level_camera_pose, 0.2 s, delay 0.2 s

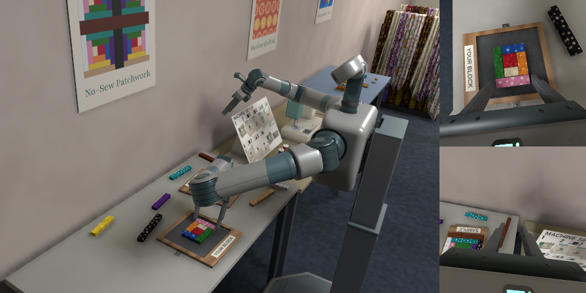R 92 793 1956, -50 82 28, 49 0 87, 45. L 15 1068 1371, -22 91 -34, -85 -1 53, 103. Base. Camera 1106, 3 46 89, 100 -7 0
R523698739450582528549500587045 L504767593478591466415499553103 B500500500

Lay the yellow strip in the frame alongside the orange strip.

L494758592474591467420499560128
